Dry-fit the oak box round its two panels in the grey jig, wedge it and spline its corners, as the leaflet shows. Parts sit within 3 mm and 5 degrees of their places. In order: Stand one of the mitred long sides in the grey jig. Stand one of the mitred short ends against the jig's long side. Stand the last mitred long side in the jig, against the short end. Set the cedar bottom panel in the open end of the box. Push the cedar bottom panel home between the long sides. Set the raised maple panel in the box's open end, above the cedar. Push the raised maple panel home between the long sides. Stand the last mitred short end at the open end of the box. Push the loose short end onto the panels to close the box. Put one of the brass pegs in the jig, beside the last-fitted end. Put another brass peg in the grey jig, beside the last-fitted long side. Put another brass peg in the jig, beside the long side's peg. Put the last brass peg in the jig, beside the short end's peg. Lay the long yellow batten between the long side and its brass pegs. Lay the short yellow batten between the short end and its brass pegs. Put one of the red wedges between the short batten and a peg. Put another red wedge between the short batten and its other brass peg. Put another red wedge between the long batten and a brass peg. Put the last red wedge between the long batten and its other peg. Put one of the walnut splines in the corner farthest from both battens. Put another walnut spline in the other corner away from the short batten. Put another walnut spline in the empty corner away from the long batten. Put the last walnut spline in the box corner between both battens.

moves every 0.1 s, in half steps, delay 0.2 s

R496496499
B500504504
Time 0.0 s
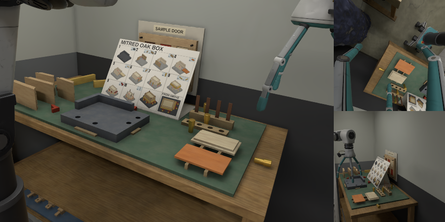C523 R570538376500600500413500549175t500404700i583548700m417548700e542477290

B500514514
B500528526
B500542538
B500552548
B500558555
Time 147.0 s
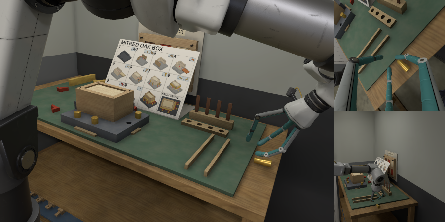C523 R580593427455583534580554475042t500472700i524514699m476514700e573507322

R539500490487508508500e511474548
R540504488489508509500e504510544
R536518487489508509500
R527530490489506507500
hold
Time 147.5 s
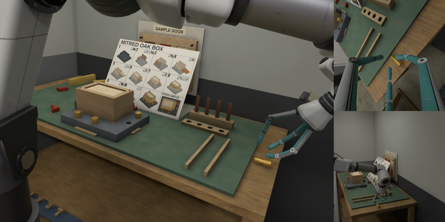C523 R589595426451582529574557465042t500472700i524514699m476514700e576501331

R501514498
hold
hold
hold
hold
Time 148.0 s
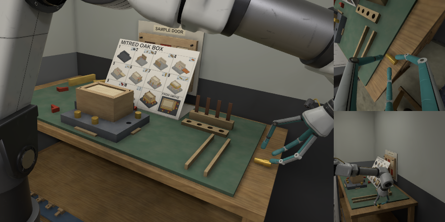C523 R591599425449582527572557461042t500472700i524514699m476514700e575509335

R497496497
Rt500508502i501501500m498501500
Rt500519495
Rt500519495
Rt500519494
Rt500518492
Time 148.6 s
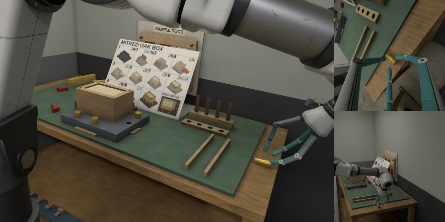C523 R591599425449582527572557461034t500487697i524514700m475515700e575509335

Rt500518492
Rt500517491
Rt500516490
Rt500516489
Rt500513491
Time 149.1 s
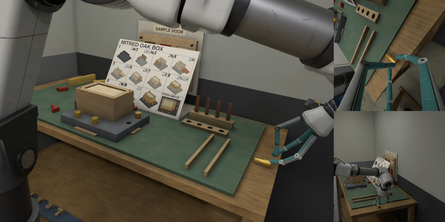C523 R591599425449582527572557461037t500517684i525514700m475515700e575509335

Rt500511494
Rt500510495
Rt500508496
hold
Rt500501499
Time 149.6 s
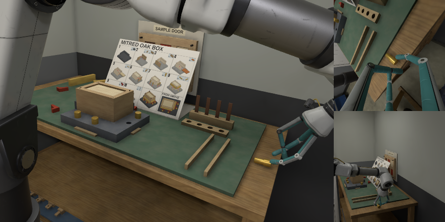C523 R591599425449582527572557461051t500538671i525514700m475515700e575509335

hold
hold
R496494494
hold
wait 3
R492512499
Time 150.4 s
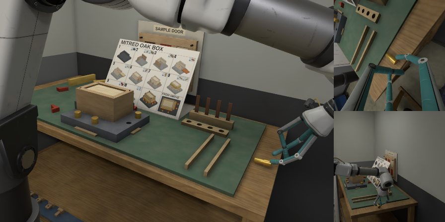C523 R591599425449582527572557461053t500541669i525514700m475515700e575508335

R487526500500502500500
R482536502
R484534503
R489524502
R492512499
hold
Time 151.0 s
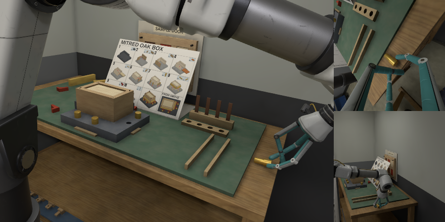C523 R590604425449582527572557461053t500541669i525514700m475515700e574512335

hold
hold
Ri490494501m510494501
hold
Ri490494500m511494500
Ri491494498m506496499
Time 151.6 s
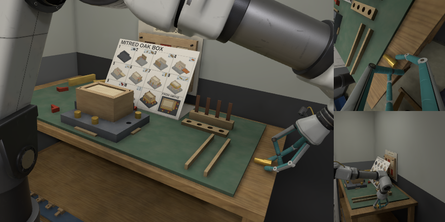C523 R589606426449582527572557461049t500541669i522513700m477513700e573514336

Ri487493497m510495497
Ri484493495m515493495
Ri482494494m518494494
Ri482497494m520496494
Ri480500494m521499494
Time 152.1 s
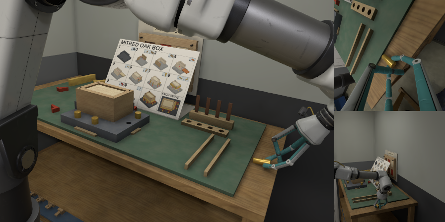C523 R589606426449582527572557461037t500541669i514505700m483507701e573514335

Ri479502494m522501494
hold
hold
R497472497
R492448497503498499500
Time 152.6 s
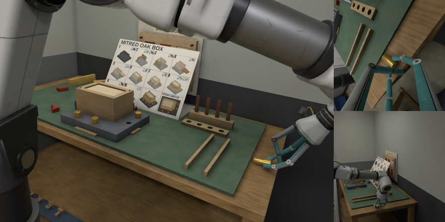C523 R589606426449582527572557461037t500541669i514507701m484510701e573514335

R473432506512484496500
R445432513524466491500
R416448522536448487500
R397464528546436484500
R386478531551430481500e498500482
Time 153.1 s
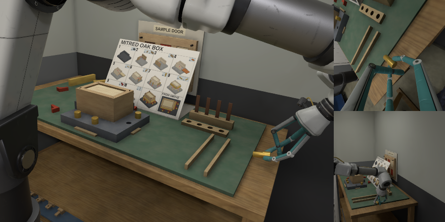C523 R586598427449581528576558469038t500541669i514508701m484511701e575506333

R382482531553428480500
R382484531556428479500
R382484531556428479500
R383484534556428479500
R381486533556428479500
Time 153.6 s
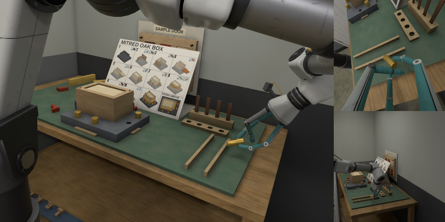C523 R564593434446579530584547527038t500541669i514508701m484511701e575504330

R382486536558428478500
R383486534558430478500
R383486534561430476500
R382486536561432476500
R382486536561432476500
